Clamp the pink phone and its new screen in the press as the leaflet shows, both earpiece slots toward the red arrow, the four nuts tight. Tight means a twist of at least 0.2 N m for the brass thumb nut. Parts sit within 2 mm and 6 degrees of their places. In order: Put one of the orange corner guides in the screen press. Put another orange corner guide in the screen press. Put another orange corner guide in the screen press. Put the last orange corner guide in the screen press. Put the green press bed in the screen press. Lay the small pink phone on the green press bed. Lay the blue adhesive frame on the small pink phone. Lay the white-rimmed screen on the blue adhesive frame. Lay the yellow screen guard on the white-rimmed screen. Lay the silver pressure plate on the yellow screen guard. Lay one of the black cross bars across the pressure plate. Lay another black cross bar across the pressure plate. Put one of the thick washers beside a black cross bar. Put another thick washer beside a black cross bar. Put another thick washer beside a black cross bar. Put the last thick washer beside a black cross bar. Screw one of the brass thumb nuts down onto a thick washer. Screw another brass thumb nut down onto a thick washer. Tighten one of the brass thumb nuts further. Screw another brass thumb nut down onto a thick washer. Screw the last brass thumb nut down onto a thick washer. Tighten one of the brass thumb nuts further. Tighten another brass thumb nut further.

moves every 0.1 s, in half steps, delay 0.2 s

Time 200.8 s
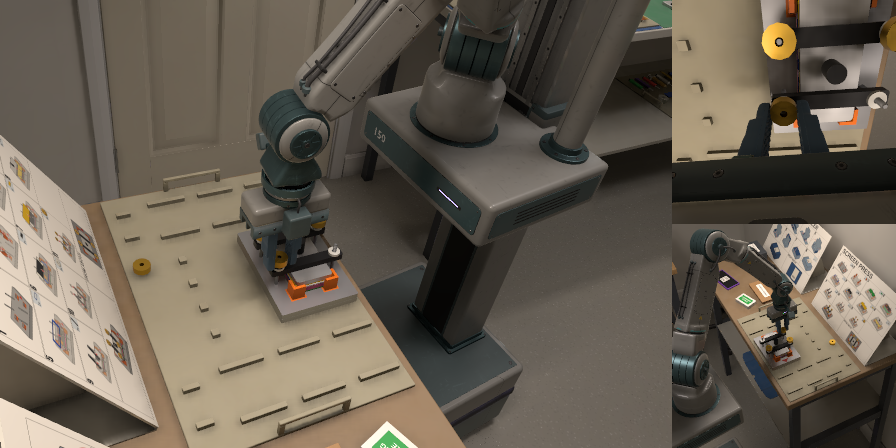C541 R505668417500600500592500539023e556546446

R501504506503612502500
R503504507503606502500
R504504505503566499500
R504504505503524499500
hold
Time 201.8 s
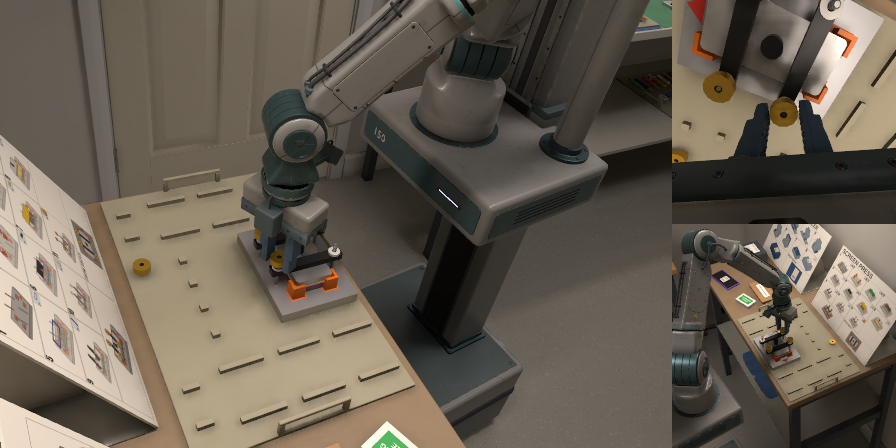C541 R504669417500600500584500446033e565551438

R499498502501392498500
R499498502500390500500
R498500499498390499500
R500500500499390497500
R500498500501390498500
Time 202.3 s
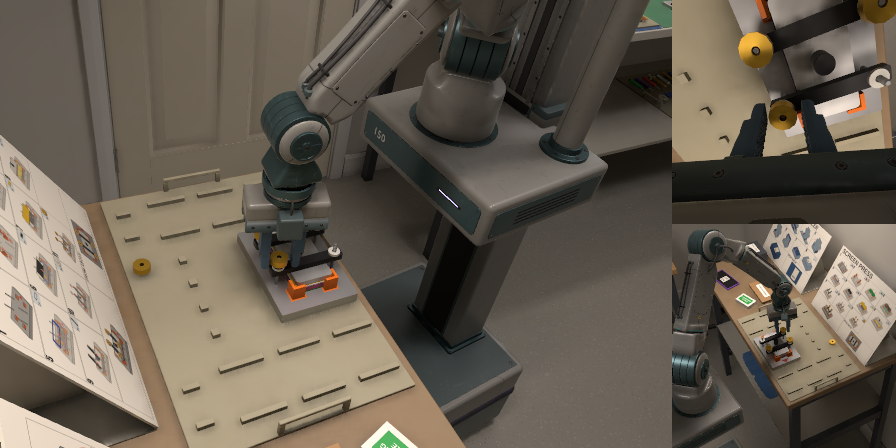C541 R505669418499600501595500532032e558547444

R500498500500390500500
R500500500498390499500
R499500502499390497500
R499500502501390498500
R498498499500390500500
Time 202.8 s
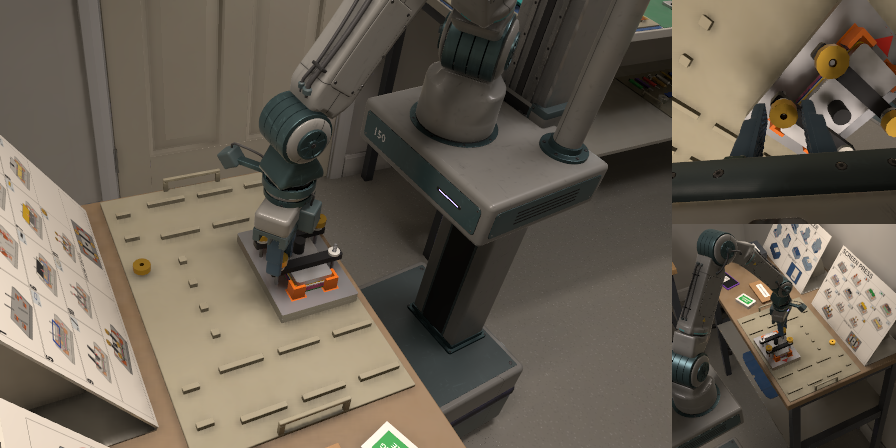C541 R505669418500600501521500598032e550544451

R500498500498390499500
R500500500498390499500
R500500500500390500500e478500519
R500500500500390500500
R500500500501390498500
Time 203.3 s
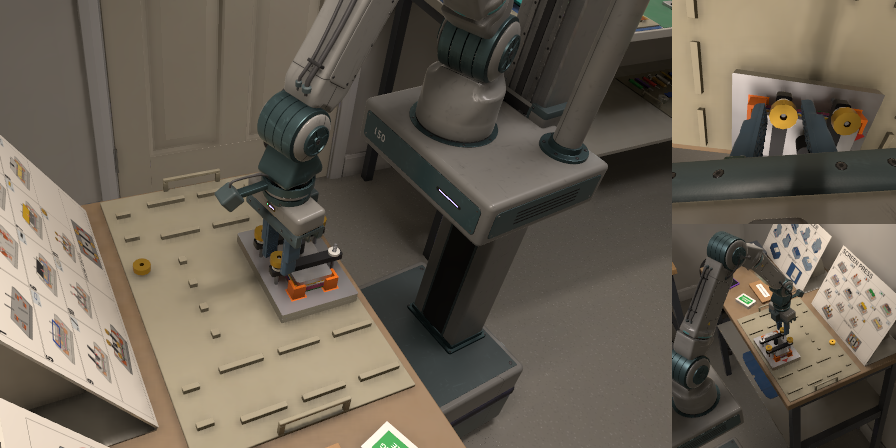C541 R504669418500600500427500568032e541543458

R497500501501392498500
R500500500500392500500
R500498500500390500500
R500498500500390500500
R497500501500390500500
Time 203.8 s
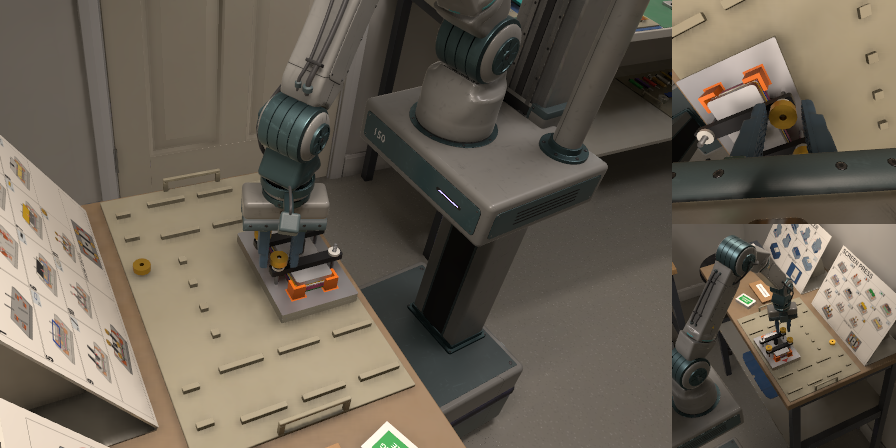C541 R505669418500600501404500473032e534543464

R500500500500390500500
R500498500500390500500
R500500500500390500500
R499500502500390500500
R499500502500390500500
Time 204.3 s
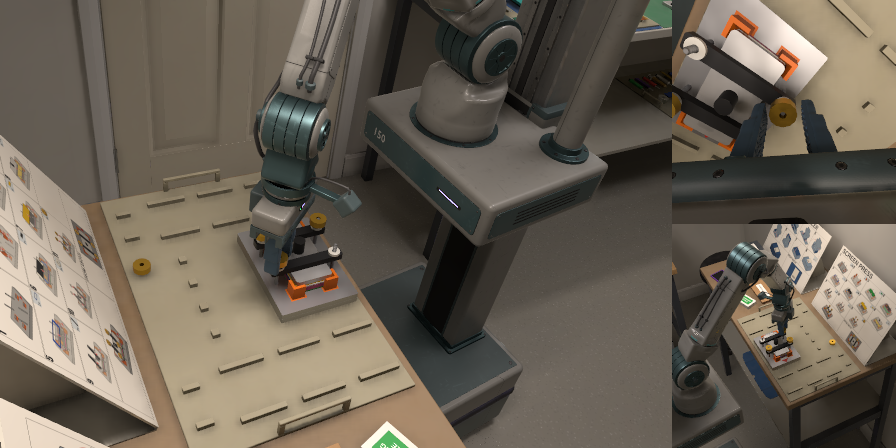C541 R505669418499600501474501403032e526545471

R500498500500392500500
R498498499500392500500
R498500499500398500500
R498500499500436500500
R500500500501484498468
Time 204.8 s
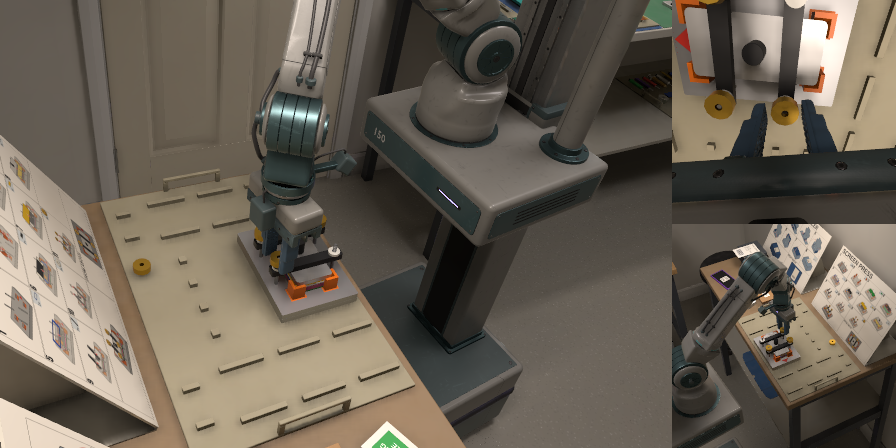C541 R505669418499600501569501428032e517548478

R502500501500542500500
R502502501500588500500
R501502503500610500500
R501502503500614500500
R502502501500614500500
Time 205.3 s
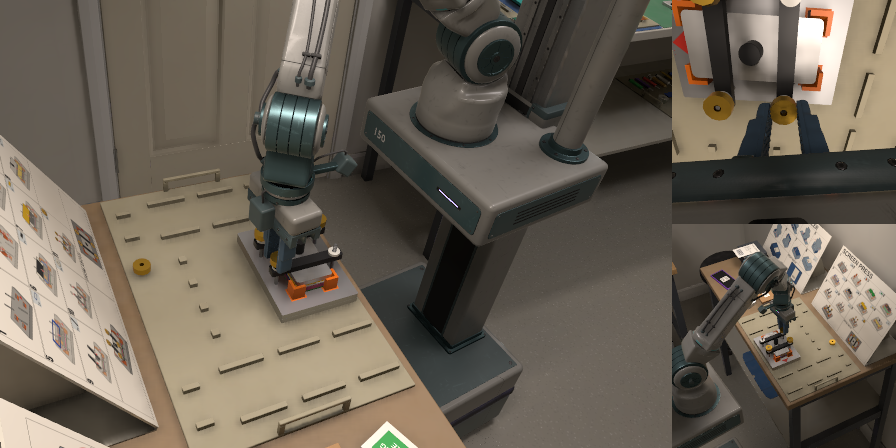C541 R505669417500600501551501414023e517548478

R502502501500614500500
R503502499500614500500
R503502499500614500500
R501504498500614500500
R502504497500612500500
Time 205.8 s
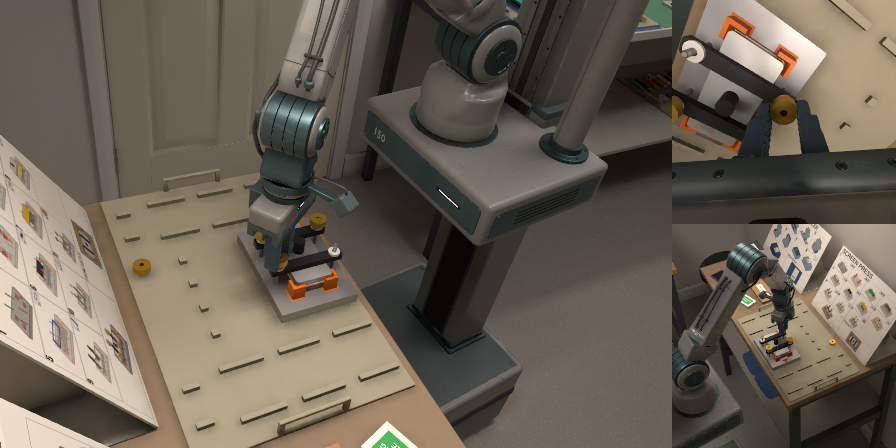C541 R504669418500600501450500414023e526545471

R502504497500612500500
R501504496499614502500
R501504496499614502500e537498467
R499504494500612500500
R499504494499612502500
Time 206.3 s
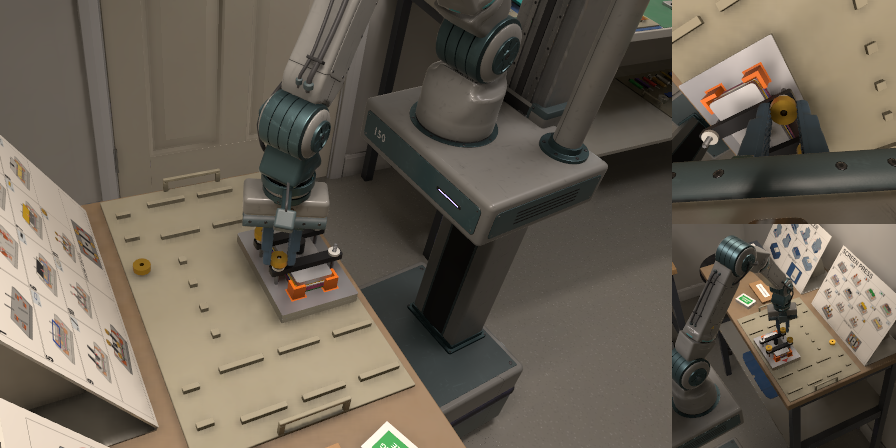C541 R505669418500600501400500501023e534543465

R498504496499614502500
R498504496499614502500
R498504496501614503500
R497504498501614503500
R497506498501612503500
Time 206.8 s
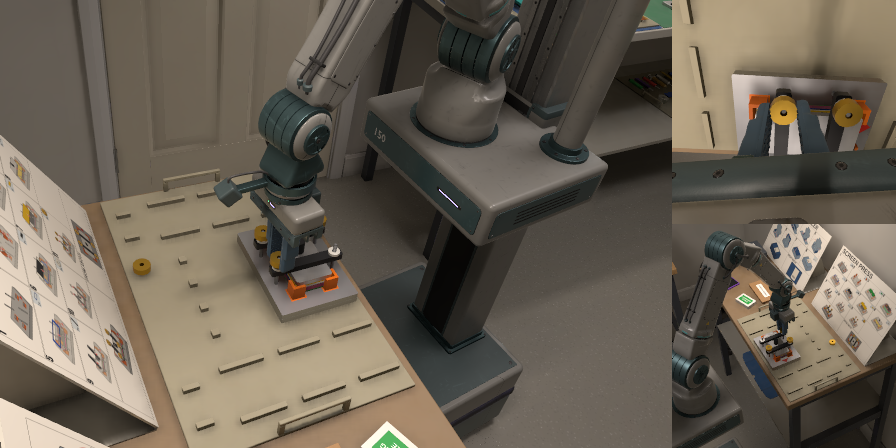C541 R505668418500600500450500587023e543542458

R496506499502612501500
R497506501502614501500
R496506502501614503500
R498506503502614501500
R498506503502614501500
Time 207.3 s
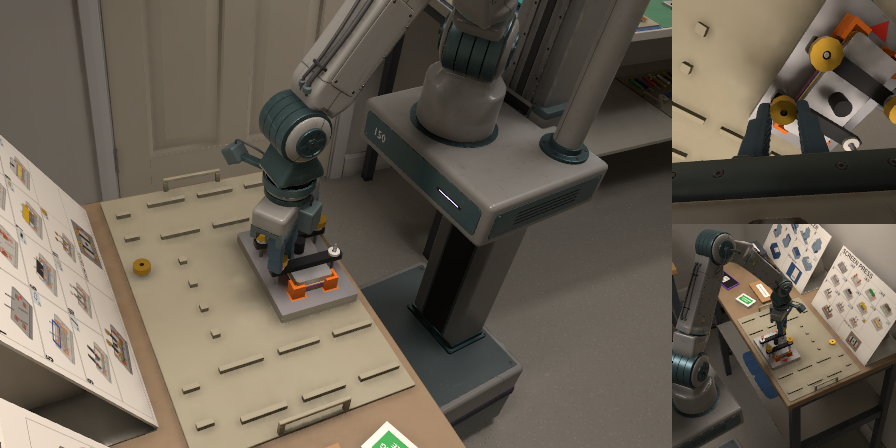C541 R505668417500600500550500587023e551544451

R499506504502614501500
R499506504502614501500
R501506506503612502500
R501506506503612502500
R503506507502606501500
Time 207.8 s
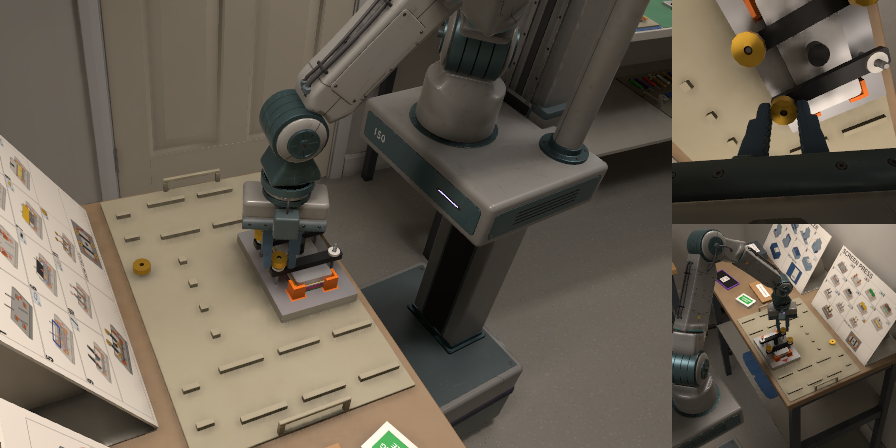C541 R504668417500600499600500499023e559547444

R503506507503568499500
hold
R505506506503504499500
hold
R505506506503498499510
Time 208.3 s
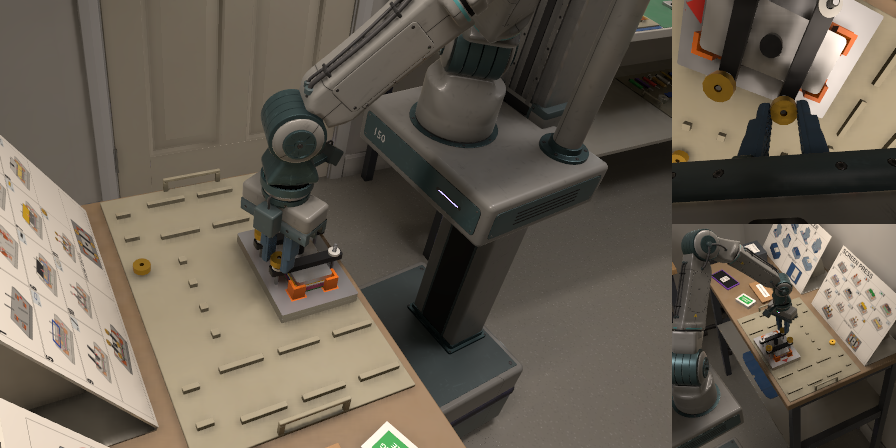C541 R504668417499600500582500442023e565551438

R505506506501488498509
R504508505501474498500
R499502502500444500500
R497500501500416500500
R500498500501404498500
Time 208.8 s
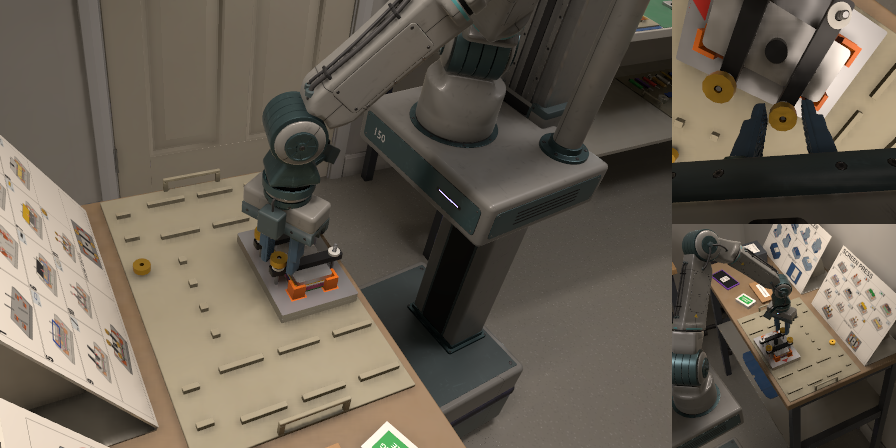C541 R505669418500600500589500455032e564551439

R500498500501402498500e478488519
R498498499500402500500
R500500500498402499500
R500500500498402499500
R500498500500408500500
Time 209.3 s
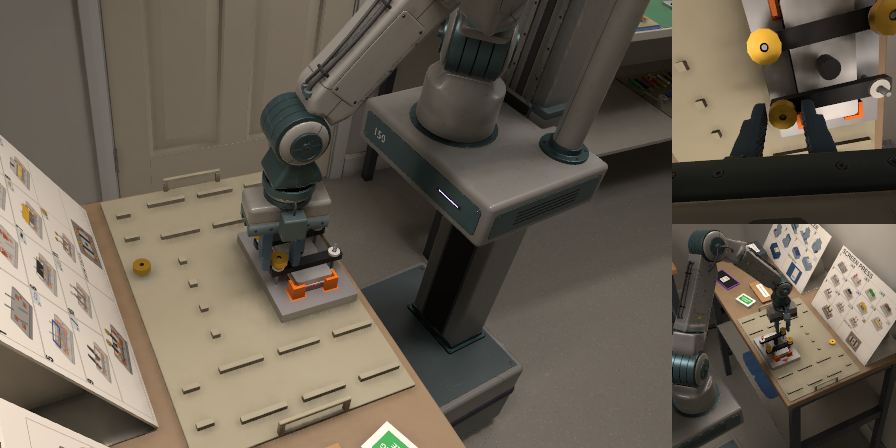C541 R505669418499600501591500541032e558547444

R500498500500442500500
R500500500501484498468
R500500500501530498500
R500502500500562500500
R502500501499576502500
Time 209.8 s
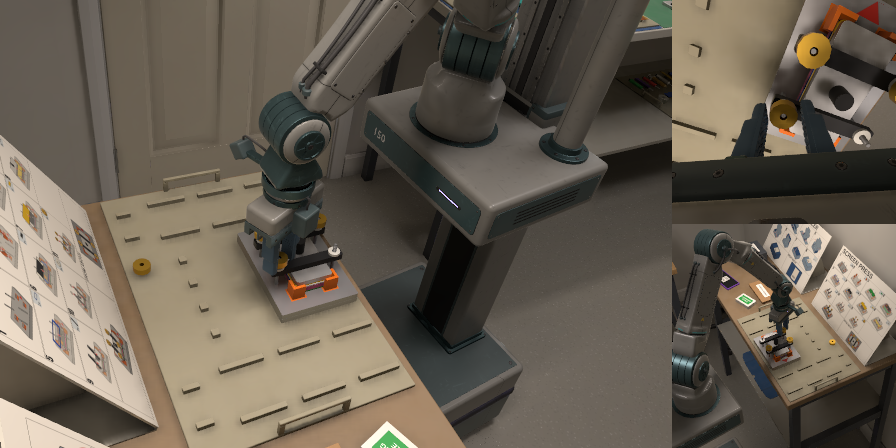C541 R504669418500600501560500580023e553545449

R502502501500578500500
R502502501500578500500
R502502501500572500500
R502502501500544500500
R502502501502516501500
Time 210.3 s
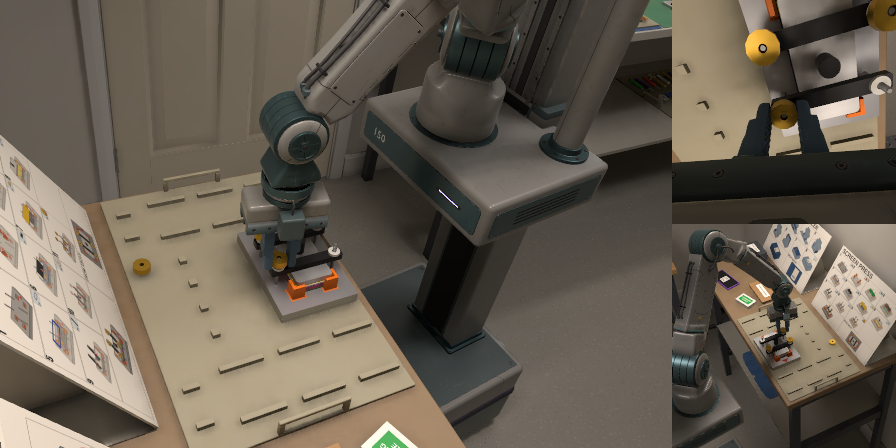C541 R504669418500600500597500523023e558547444

hold
R502500501500500500500
R502500501500500500510
R502502501500500500509
hold
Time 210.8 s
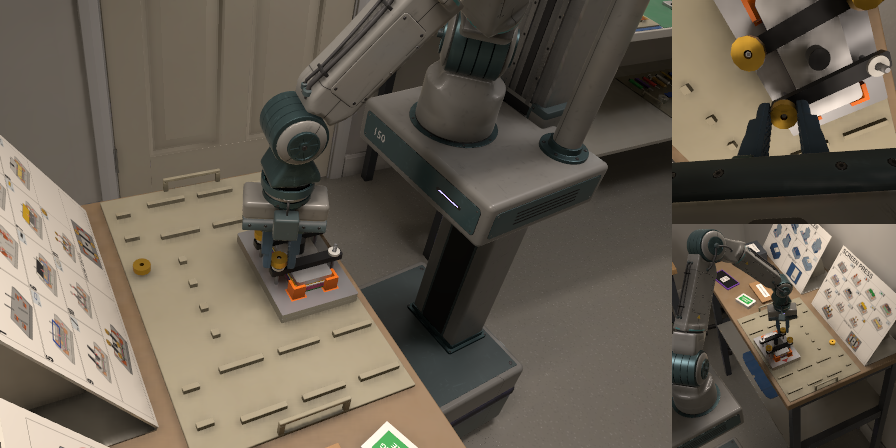C541 R504669418500600500600500510024e559548443

hold
R499496502
R497478501500498500500
R494464501500492500500
R480464501500472500500
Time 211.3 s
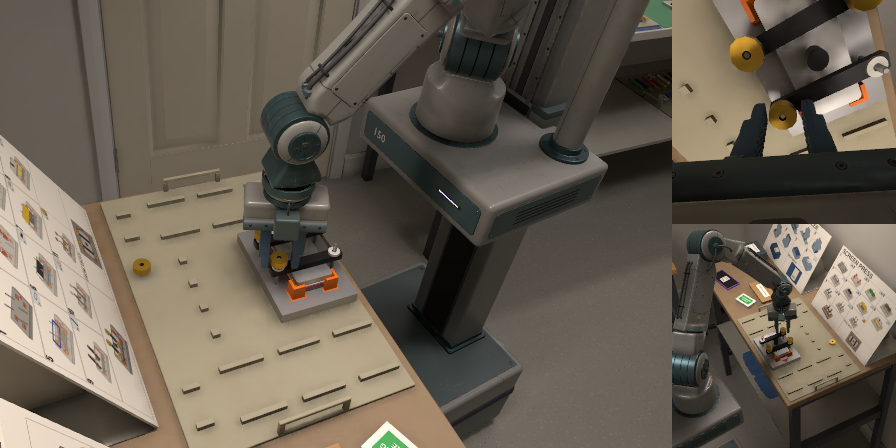C541 R505669418500600500600500510032e559548443

R464474502500448500500
R452492503501430498500
R446508504501420498503
R443518505499416497500
R443520505498416499500
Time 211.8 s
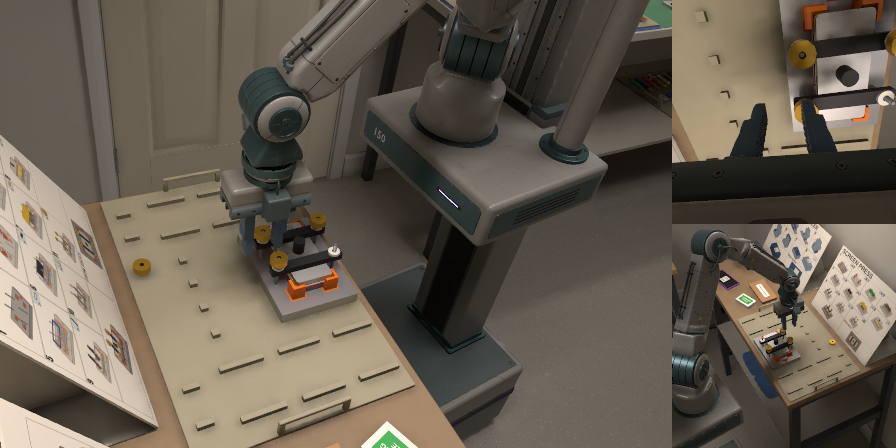C541 R496663418500600501587500550032e555545448

R443518505498416499500
R443518505498416499500
R443518505498416499500
R443518505498416499500
R443518505498416499500
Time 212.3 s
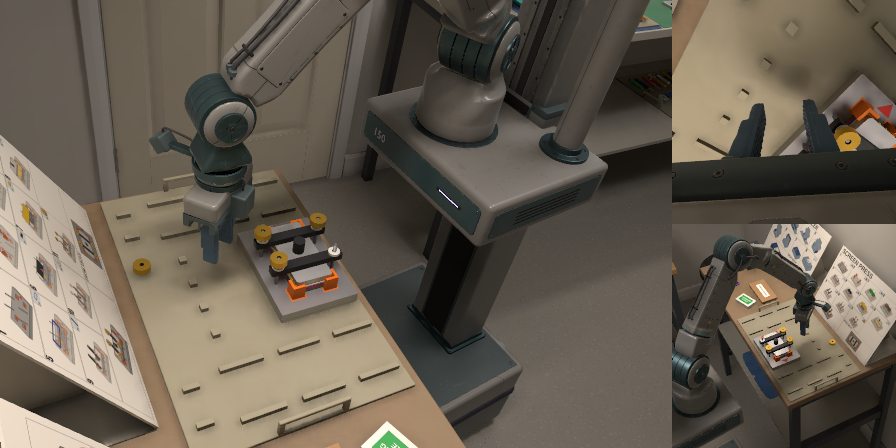C541 R481668419500600501525499597035e538550451

R443518505500416500500
R443518505499416502500
R443518505498418499500
R445518506498420499500
R448516506498422499500
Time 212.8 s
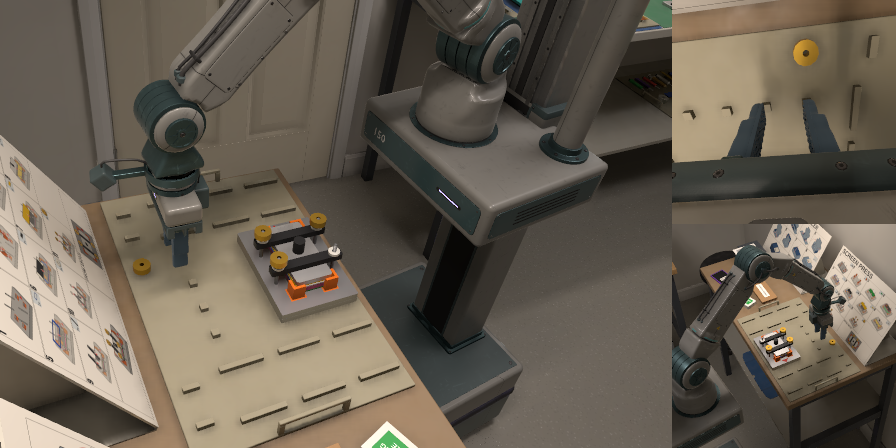C541 R466673420500600501449499586035e523557456

R459512503497438501500
R472508502499458502500
R487504501500480500500
R497502501500494500500
hold
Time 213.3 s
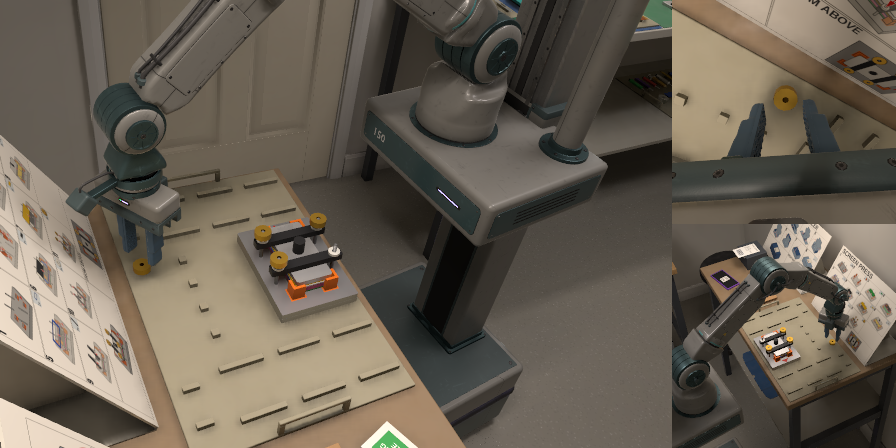C541 R455676421501600501411500546035e511565461

hold
R500514500
R499530497
R499536497
R500530500
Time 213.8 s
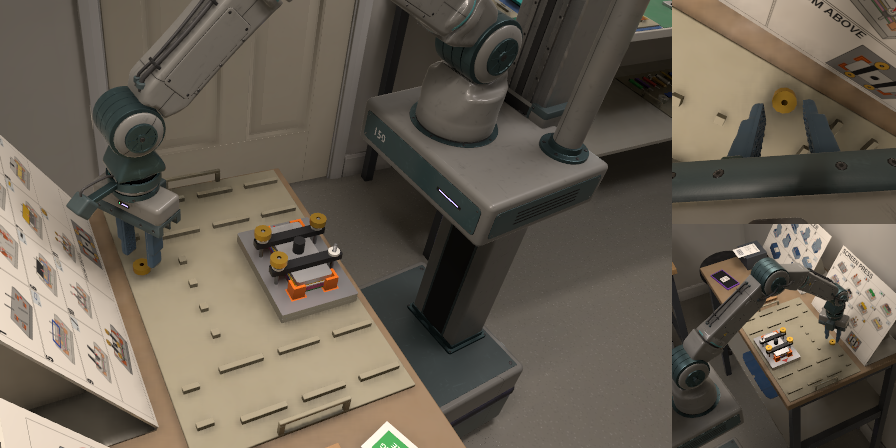C541 R455678421501600501411500545035e511566461

R502518501
R500506500
hold
R500500500500500500484
hold
hold
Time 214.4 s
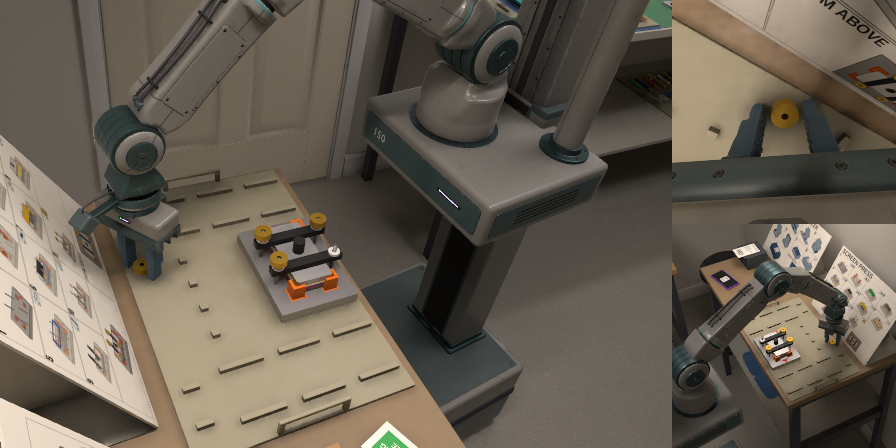C541 R455684421501600501411500545035e509569460

hold
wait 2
R500480500e511488498
R502456501500498500500
R509434501500490500500
R519426504500476500500
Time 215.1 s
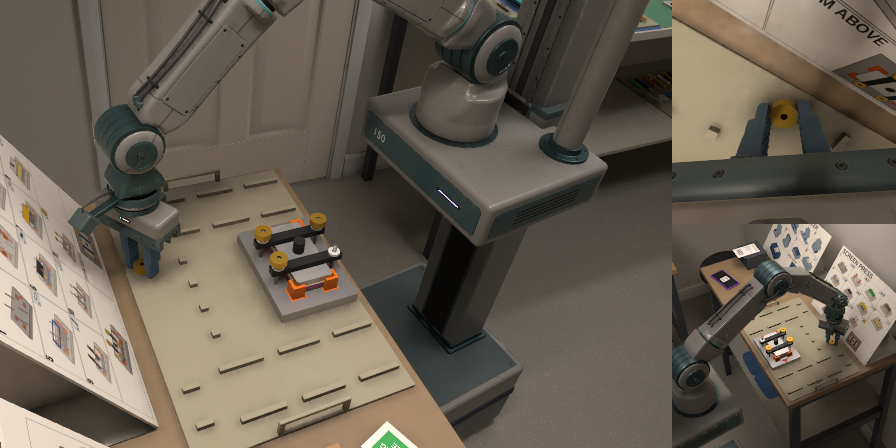C541 R455683421501600501411500545025e510569460

R537438503500454500500
R553460504500436500500
R559478506500426500500
R562486506500424500500
R563492507501422498500
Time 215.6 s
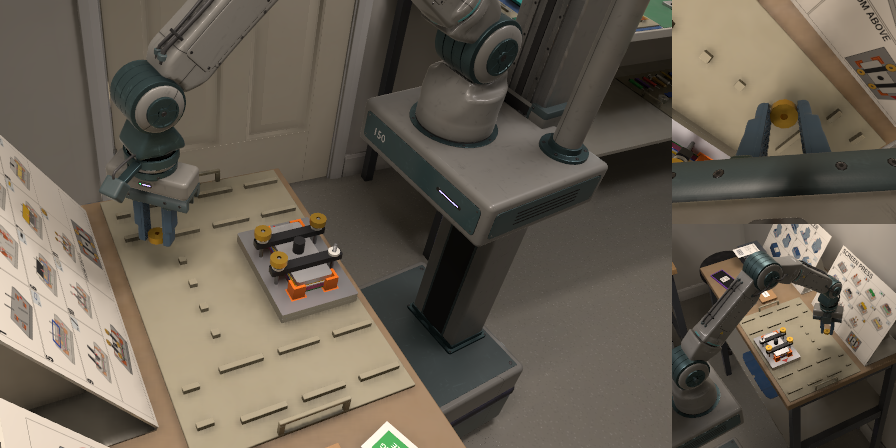C541 R463667422500600501401500515025e516556465

R562492506501422498500
R562492506498424499500
R562492506498424499500
R563492507500424500500
R563492504500424500500
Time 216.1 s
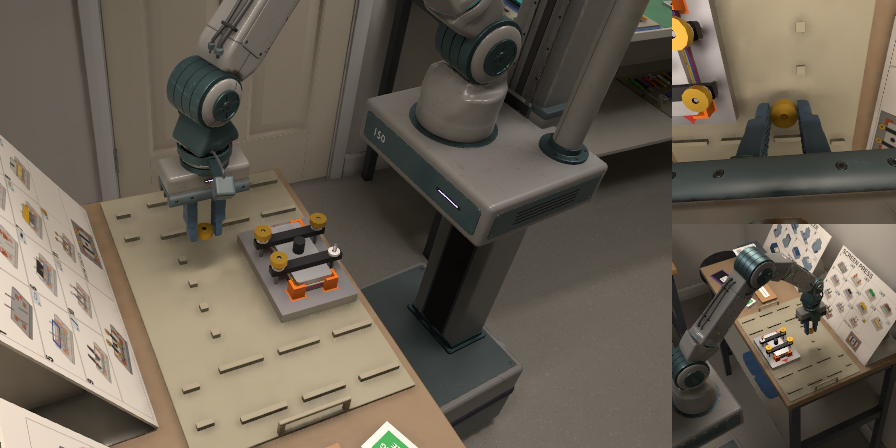C541 R479665424500600501416500446025e521547473

R563492504500424500500
R562492506500422500500
R563492507501422498500
R563492507501424498500
R562492506500424500500
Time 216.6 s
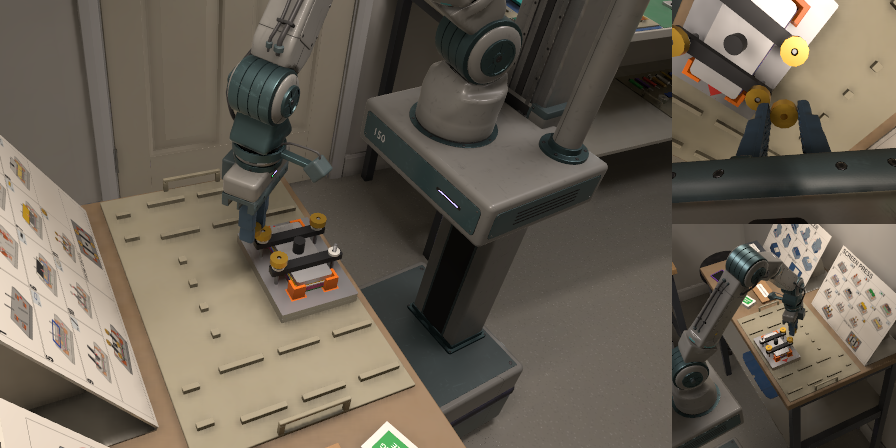C541 R496663425499600501473500404025e526541479

R562494506500424500500
R562494506500424500500
R562494506501424498500
R562500506501426498500
R555508504500432500500
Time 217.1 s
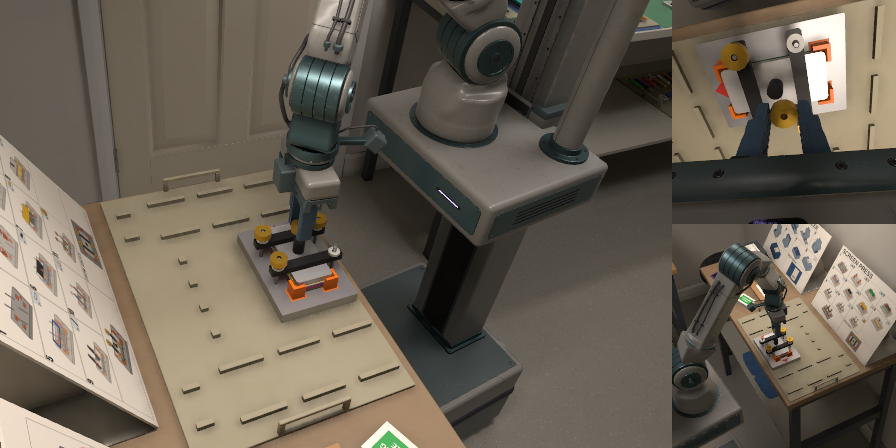C541 R513661427499600501544501410025e530537483

R539520503498452499500
R523528501499472497500
R509520501501488498500
R503506499
hold
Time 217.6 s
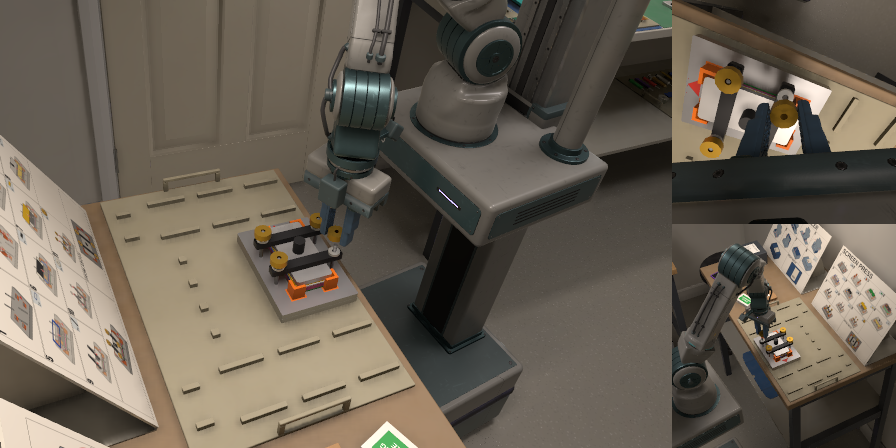C541 R525665429500600501583501444025e529538483

hold
R497502501497500501500
R499504502
R499508502499500502500
R499512502
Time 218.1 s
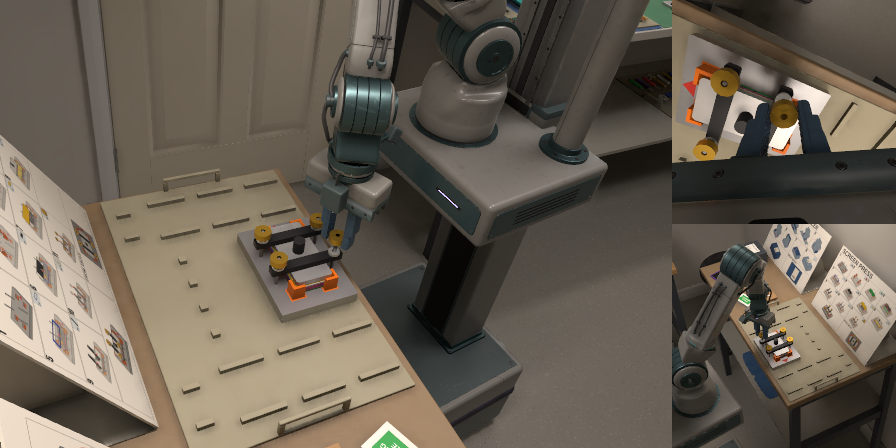C541 R525666429500600501584501445025e529538483

R500512500
R500510500500500500490
R500508500
R500508500
hold
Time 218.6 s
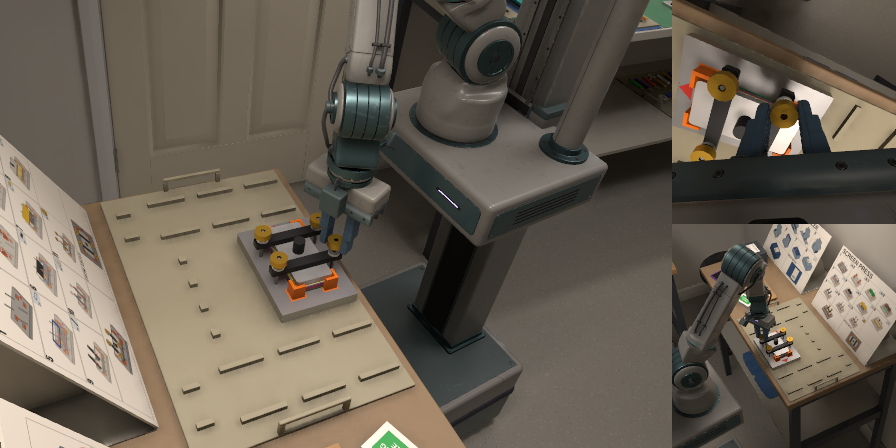C541 R525668429499600500584501445025e528539481

hold
R499504502500546500500
R499504502500592500500
R501504503500612500500
R501504503498614499500
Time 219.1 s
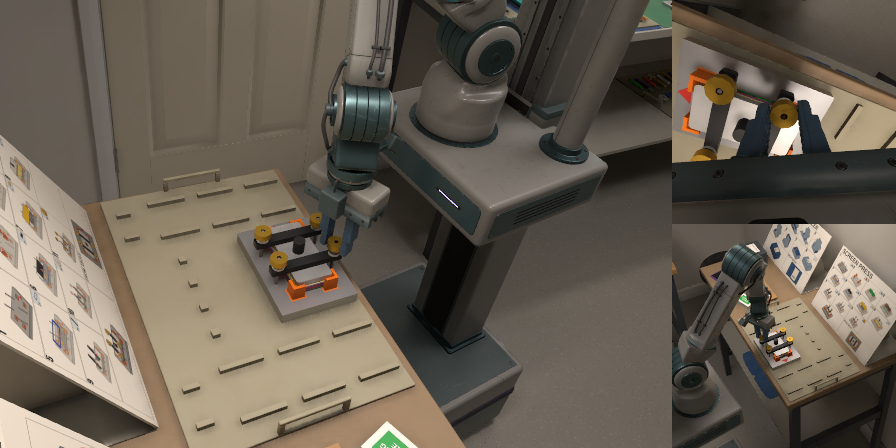C541 R525669429499600500576500435025e529539480

R501506503498614499500e536490472
R501506503500614500500
R501506503501614498500
R501506503501614498500
R502506504500614500500
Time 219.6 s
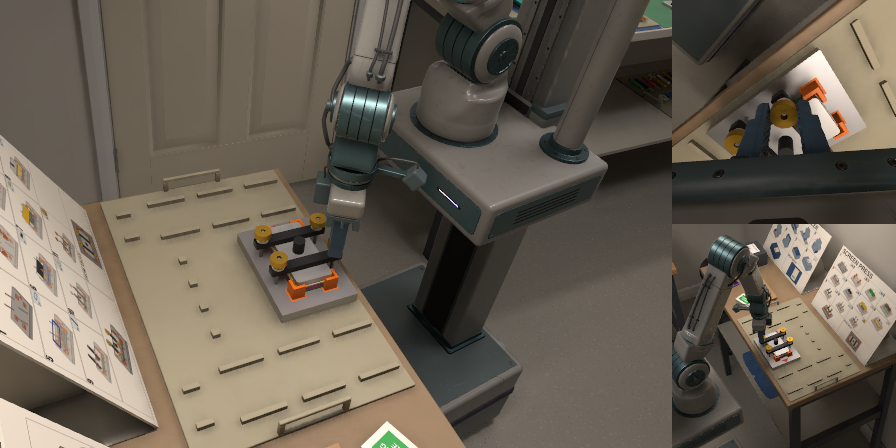C541 R525669428499600499483499402025e538536474

R502506504500614500500
R502506504499614497500
R502506504499614497500
R502506504500614500500
R502506504500614500500
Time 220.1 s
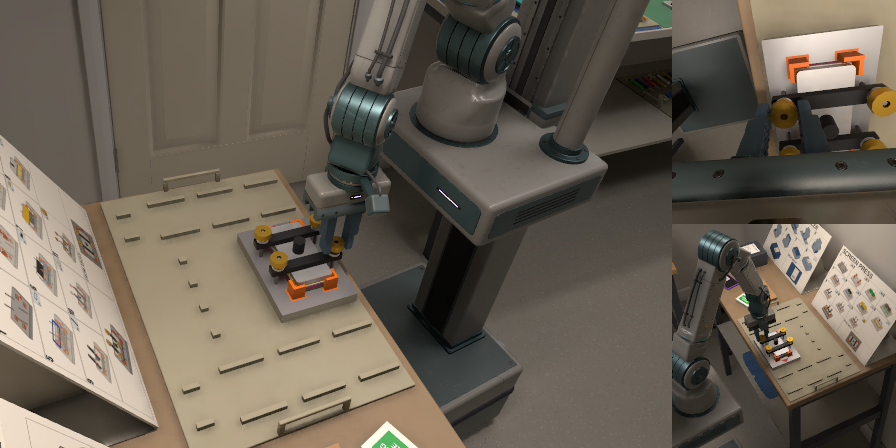C541 R525669428499600500406499466025e546535469

R502506504501614498500
R504506505501612498500
R504506505500612500500
R504506505500614500500
R504506505499614497500
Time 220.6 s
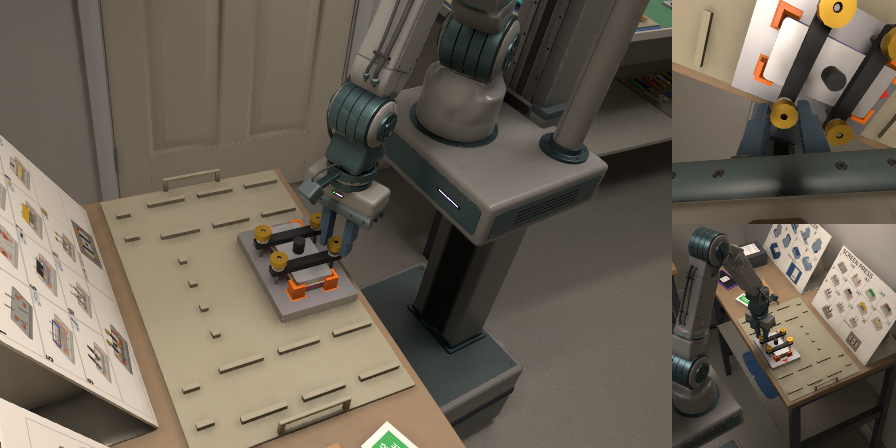C541 R525669428499600500423499564025e553535464

R504506505499614497500
R504506505500614500500e534510472
R504506505500614500500
R504506505500614500500
R504506505499614497500
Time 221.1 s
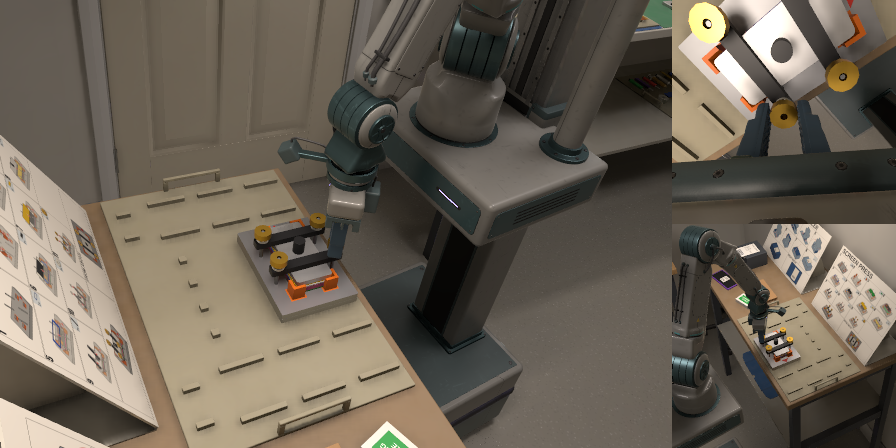C541 R525669428498600500517501599025e561536458

R504506505498614499500
R504506505500614500500
R504506505500614500500
R504506505500614500500
R504506505501614498500e543526466
